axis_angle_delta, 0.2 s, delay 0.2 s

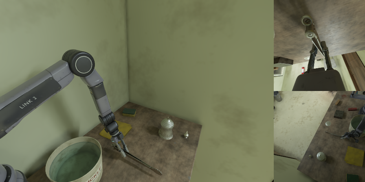R 400 -172 927, 2 -46 -89, 100 0 2, 13. Camera 58 -452 1478, 77 47 -44, 52 -85 0

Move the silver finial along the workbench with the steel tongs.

position: 3.3 -3.3 1.8; rotation: 0.25 -0.01 0.97 16.7; gripper: 0.0
